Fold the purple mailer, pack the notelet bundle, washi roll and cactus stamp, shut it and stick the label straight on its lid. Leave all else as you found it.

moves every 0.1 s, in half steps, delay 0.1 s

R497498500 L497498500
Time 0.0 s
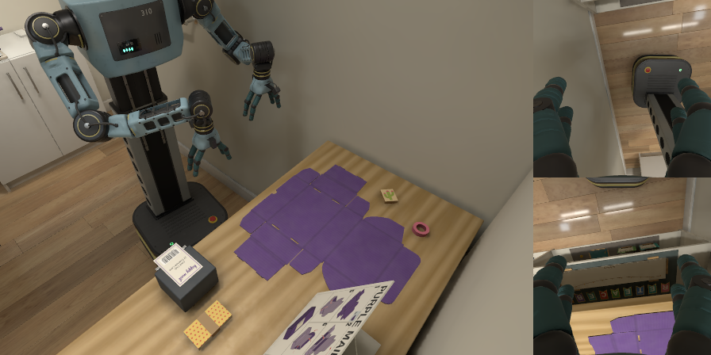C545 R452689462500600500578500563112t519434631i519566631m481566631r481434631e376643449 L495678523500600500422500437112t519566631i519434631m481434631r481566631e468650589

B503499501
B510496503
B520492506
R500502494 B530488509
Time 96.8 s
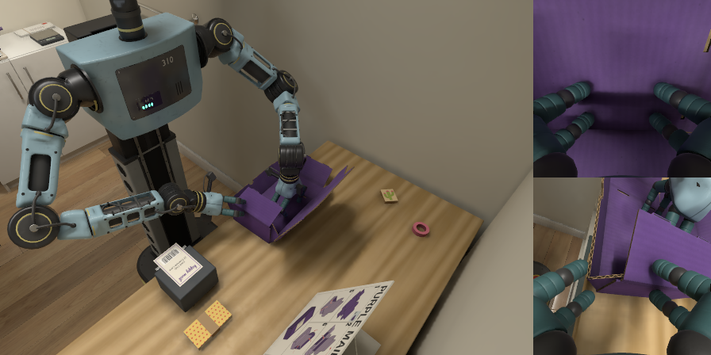C545 R476700420570560539571452448059t519461620i519537619m481537620r481462620e374647363 L517715434500600500563500577060t519538620i519462620m481462620r481538620e512648509

R523492485494488492500e529472478
R517488496481484495500t499501500
R514484502473482495500t499502500
R512484507476486498500m500506501 Lt500500501
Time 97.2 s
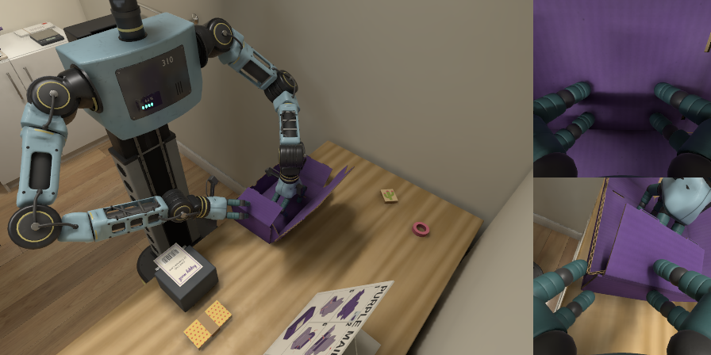C545 R479699418569559542572448454061t518460620i519537619m481534619r481462620e378643360 L517715434500600500563500578060t519538620i519462620m481462620r481538620e512648510

R511492509483490499500i500501501m500507502 Lr500499501
R506500505t500503500
R503506503t500503500 Li500498502
Lt500500502
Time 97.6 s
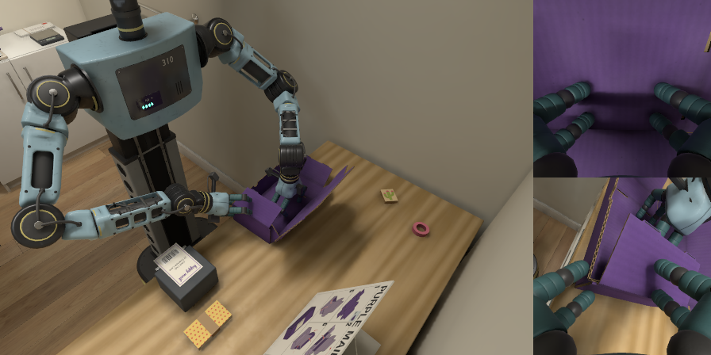C545 R480698419568562539573443463061t518461620i519538620m481540620r481462620e381642359 L517715434500600500563500578060t519538620i519462620m481462620r481538620e512648509

hold
Rt501503500m500500501
Rm500499500 Lt500501501i500498502r500499501
Rt501502500
Rm500498500
R506506502500502503500m500497500 Lm500498501
R506508502500506503500
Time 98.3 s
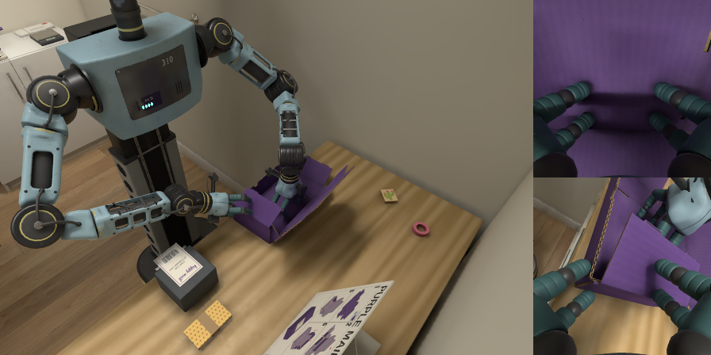C545 R480698419568562539573442464059t519463620i519538620m481541621r481462620e381642359 L517715434500600500563500578059t519538620i519462620m481462620r481538620e512648509

R507510504500510503500m500497499
R505514504500512503500t500501499m500496499
R505514504502510504500
Rt499500500r500500501 Li500497501
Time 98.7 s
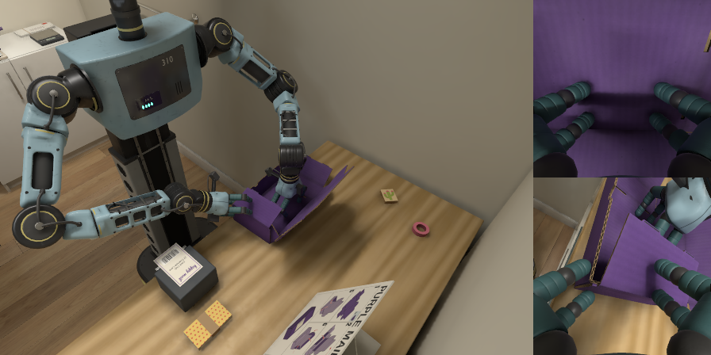C545 R481698419570562536572442461059t519463620i519538620m481540620r481462619e379644361 L517715434500600500563500578059t519538620i519462620m481462620r481538620e512648509

R506512502503504503500m500495499
Rm500494499
hold
Rt500499500m500493499r500499502
L499518504
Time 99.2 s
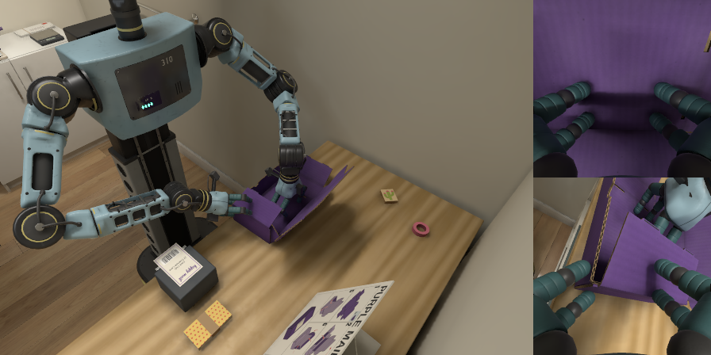C545 R480698419571562534571442460060t518462620i519538620m481541621r481463619e379645362 L517715434500600500563500578060t519538620i519462620m481462620r481538620e512648509

Rm500492498 L499508504
Rr500499502 L498494506
R505512504m500492498r500499502 L498472506
Rt500501500m500492498 L501442508t500491493i500510493m500510492r500490492
Rm500492499 L510410513t500487489i500514489m500513489r500488489
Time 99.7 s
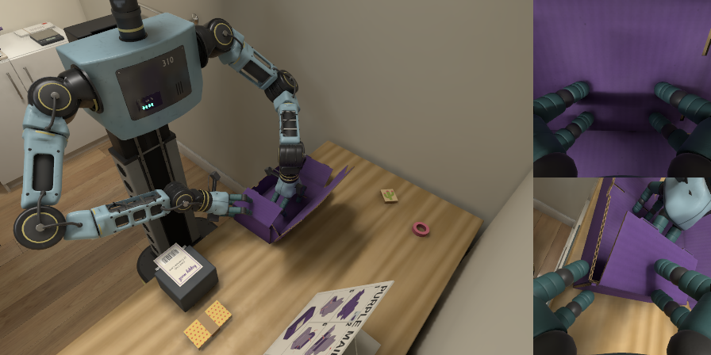C545 R481698418571562534570441460061t518461620i519538620m481539620r481461621e379645362 L516714435500600500563500577062t519539621i519460621m481461621r481537621e512648510

Rt501502500 L518394523t500489490m500512490
L528394532499496504500t500495496i500506495m500506496r500496496
Rr500501500 L539404541498488512500t500495498i500509496m500509496r500492496
Rm500491499 L551418548495466530500t500497499i500503498m500503498r500497498
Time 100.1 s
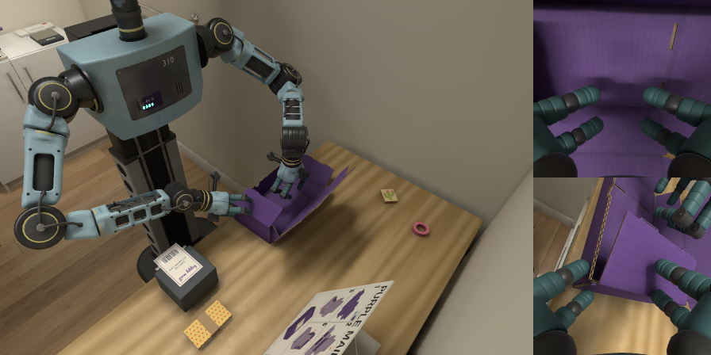C545 R481698418571562534570441460061t519461620i519538620m481539620r481461621e379645362 L519698437500600499563501578036t519526610i519474611m481474611r481526611e516643514

L561428552493442549500t500501500i500499500m500499500r500501500
L572436551489416569500t500500499i500499500m500499500r500501500
L579444549484400584500
Rm500490499 L580454544482392590500
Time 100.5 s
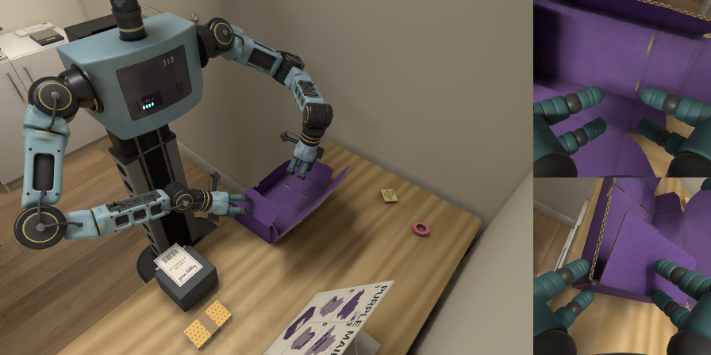C545 R481698419571562534570441460061t519462620i519538620m481539620r481461621e379646362 L527686445479598493539515591032t519524610i519476610m481476610r481524610e518636522

L576464538482390590500
Rr500502500 L566478527483398585500e486500530
Rt499502500 L555490515483404580500
Rm500489499 L547500506483402580500
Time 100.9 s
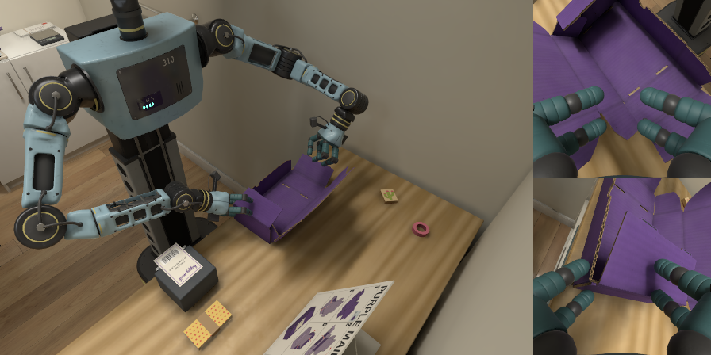C545 R481698419571562534570441460061t519462620i519538620m481539620r481461621e378646362 L538679450448577462471526592030t519523609i519476610m481477610r481523609e516635528

Rr500502499 L544508500484396584500
L539514497482390590500
L539518494484390591500
L537520490484396584500
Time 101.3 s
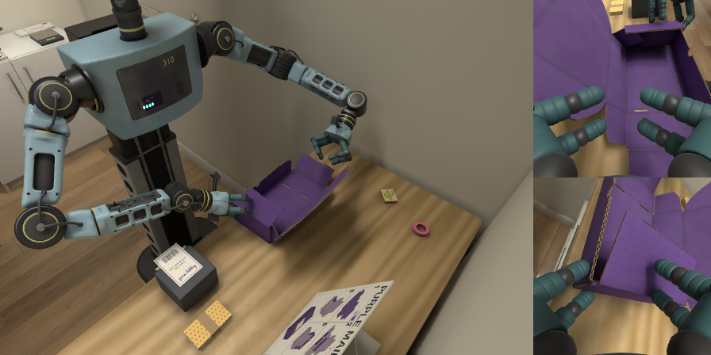C545 R481698419571561534570441460060t518462620i519538620m481539620r481462620e378646362 L545679449451548427419506558030t519523609i519476610m481477610r481523609e511638533

Rm500488499 L538522485486412572500
L538526480490436552500
Rr500501500 L536528473493460530500
L531532469496478515500
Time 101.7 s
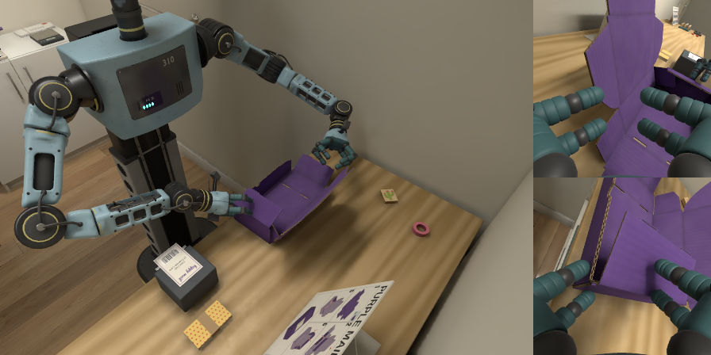C545 R481698419571561534570441460060t518462620i519538620m481539620r481462620e378646362 L552682447479526406405471513030t519523609i519477610m481477609r481523609e502644538

Rm500487498 L523534470
L514524480
L506514490
hold
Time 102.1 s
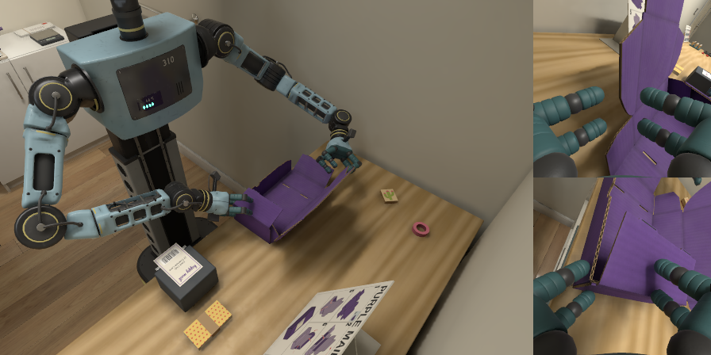C545 R481698419571561534570441460060t518462620i519538620m481539620r481462620e378646362 L556687442486523404407465505030t519523609i519477610m481477609r481523609e502648532

Rm500486499r500501501
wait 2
Rt501502500
Rm500485498 L502500501
L504500501
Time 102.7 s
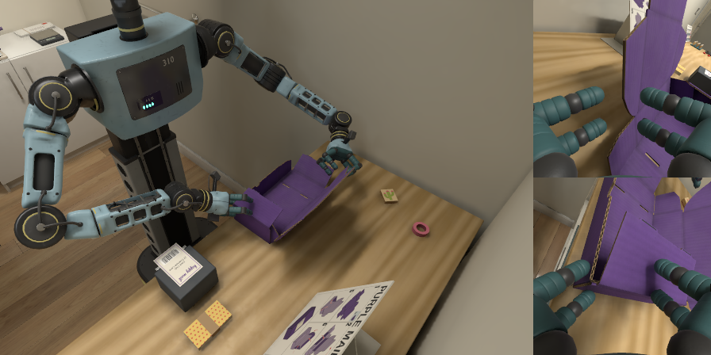C545 R481698419571561534570441460060t519462620i519538620m481539620r481462620e378646362 L557688442487523404406465504030t519523609i519477610m481477609r481523609e502649531

hold
Rr500500501
Rr500500501
Rm500484498r500500501
Rr500499500
Rr500499500
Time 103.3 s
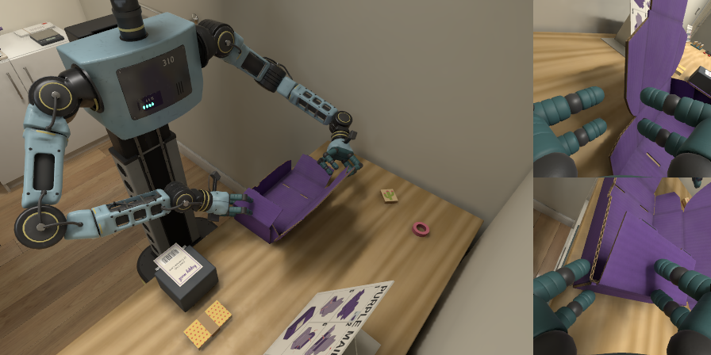C545 R481698419571562534570441460060t519462620i519538620m481539620r481462620e378646362 L557688442487523404406465504030t519523609i519477610m481477609r481523609e503649531

L496502492500502500500e507496498
Rt499501500m500484498 L494502479i500502500m500502500r500498500
L486502464500504500500t500495501i500506500m500505500r500495500
Rm500483498 L476502454500504500500m500505500r500495500
L470502451500504500500t500495501m500505500r500495500
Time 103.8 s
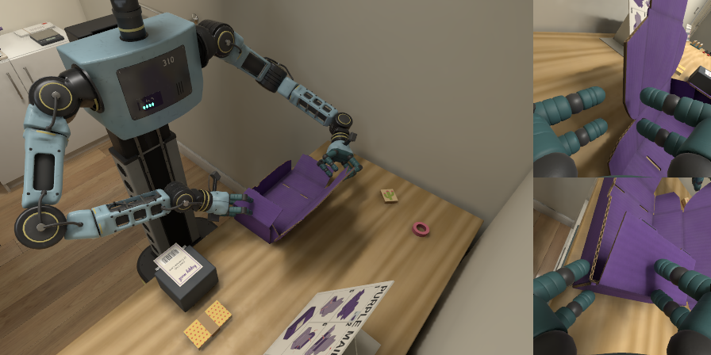C545 R481698419571561534570441460060t519462620i519538620m481539620r481462620e378646362 L556688439486523404407465506027t519522609i519478610m481478609r481522609e504648530

L469502456499504502500t500498498i500503498m500504498r500496498
L475500468499504502500t500495496i500508495m500508495r500492495
Lt500495500i500505500m500505500r500495500
L492498494i500504501
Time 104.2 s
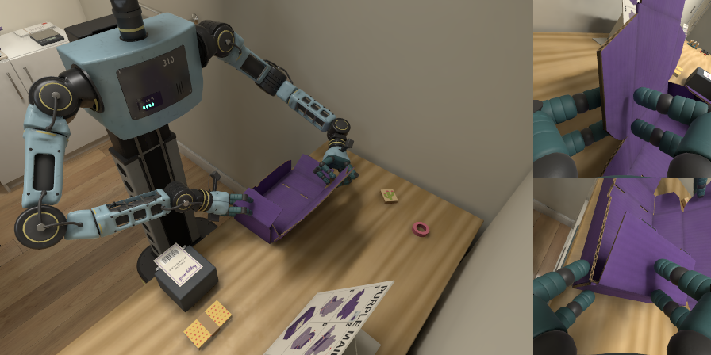C545 R481698419571561534570441460060t518462620i519538620m481539620r481462620e378646362 L552688432483523404407464508016t519517608i519484608m481485608r481516608e503650528

L494498500498502499500t500497502i500503502m500503502r500497502
R499510504m500482499 Lt500495500i500504501m500504501r500496501
R499508504 L496498502499502502500t500495500i500505500m500505500r500496500
R499506504m500482498 L496498502499502502500t500495500i500505500m500499500r500495500
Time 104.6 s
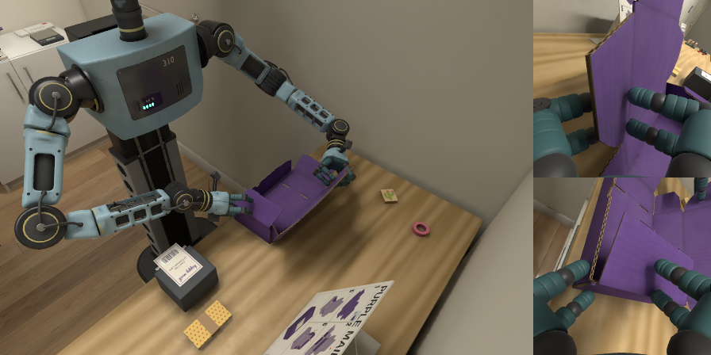C545 R481698419571561534570441460060t518462620i519538620m481539620r481462620e378646362 L550688431482523404407465509006t519511609i519489609m481489609r481511609e503650528

R499504504 Li500501500m500499500r500495500
R499504504t500502499r500501499 L492496506494502495500t500499499i500501499m500501499r500497500
L483492511488502487500t500496496i500508494m500509494r500495495
Rt500503499 L470490520478504476500t500492493i500514488m500515489r500490490
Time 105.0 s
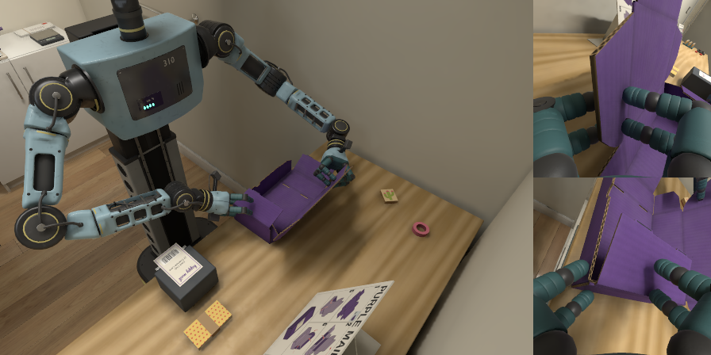C545 R482698418571562534570441460061t518461620i519538620m481537621r481461620e378646362 L550688431481521404407465510001t519507609i519490610m481489609r481507609e503651528

Rm500484497 L460488529469506466500t500490492i500517485m500517486r500487487
Rm500485497r500501500 L453490534461508457500t500491493i500515487m500515488
Rt500503500 L449494538457508451500m500514489
L448500540456508450500i500514488
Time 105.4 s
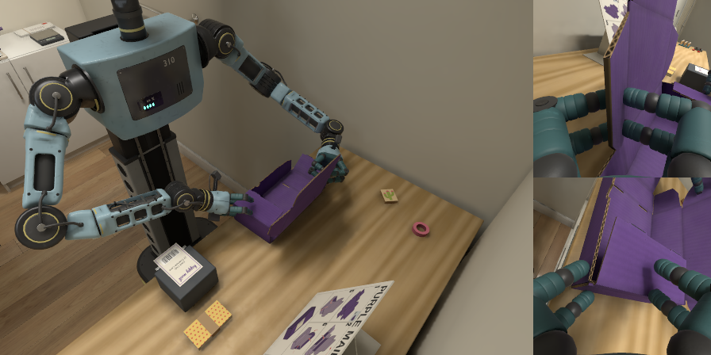C545 R482698418571562534570441460061t518462620i519538620m481536621r481462620e379645362 L545685435481510402403482517000t519506607i519493608m481493608r481506607e497654530

R499506504m500487497 L447506539456508450500r500488489e460526492
Rr500501501 L451510537461508454500e469522487
Rm500488497 L457514529465508460500e479518485
R500506503 L468514520475506471500e484516484
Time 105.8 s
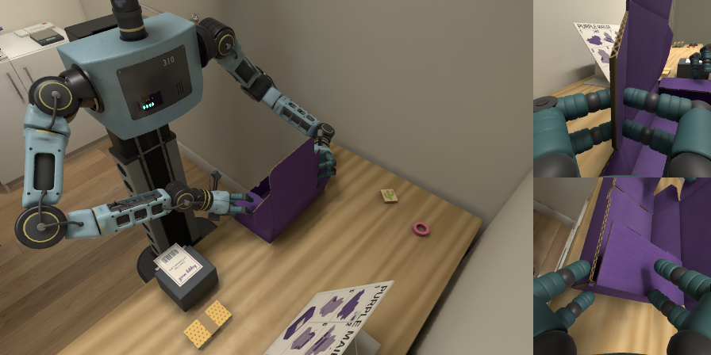C545 R482698419571562534571442460060t518462620i519538620m481535620r481462619e379645362 L537684442477493403403515522000t519506607i519493608m481493608r481506607e490658530

Rt501502500m500489498
Rm500490498 L489508504
Rt500501500r500501501
Rt500501500m500491498
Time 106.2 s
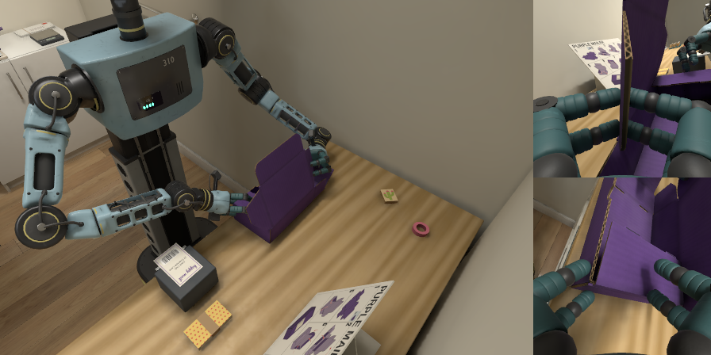C545 R482698419570562534571442460059t519463620i519538620m481535620r481462620e379645362 L534685444474486405407530521000t519506608i519494607m481493607r481506607e488660529

Rm500492498
R499506504497502503500
R502506510478500508500m500493498
R504506514457496514500m500493499r500501501
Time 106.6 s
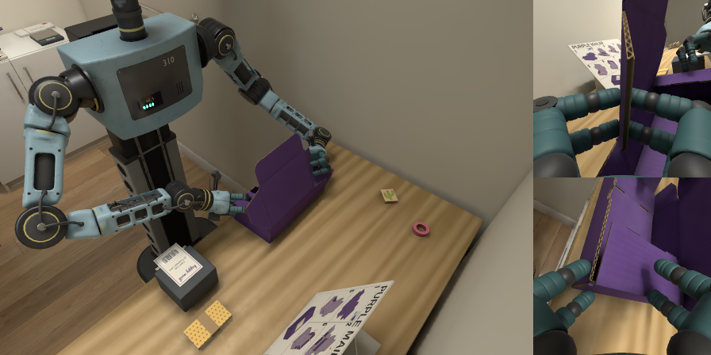C545 R482698419570563534571442460059t519463620i519538620m481535620r481462620e379645362 L534685444473485405407530522000t519506608i519494607m481493607r481506607e488660529

R506504521436492520500t500500501m500494499 L498504499505502507500
R508500522427490528500m500496500 L500502497508506509500
R509498518432490534500m500498500e616504530 L504502495514508514500
R510498513447494539500t499500500m500501501e615494531 L505502494516510519500
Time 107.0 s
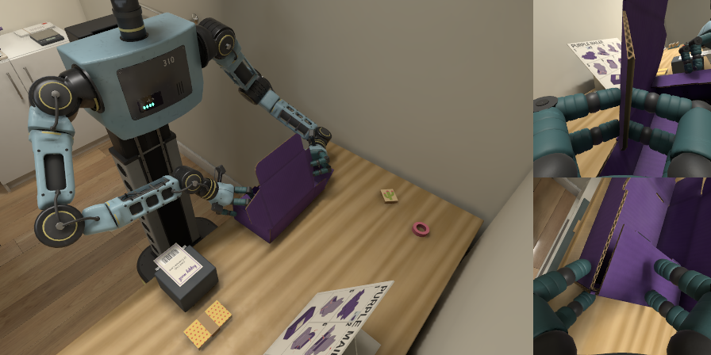C545 R482699421563576517578440480060t519463621i519538620m481532619r481463621e388648365 L534685444473487405407528523000t519506608i519494607m481493607r481506607e488659529

R509504508467496543500m500506501r500499500 L506502492519510521500
R507510504484498547500t499500499m500507501r500499499 L506502492520510522500i500513490m500513490r500487488
R507514501494498550500m500506501 L506502492520510522500
R507518501500498552500m500504500r500500499 L508502491519510521500
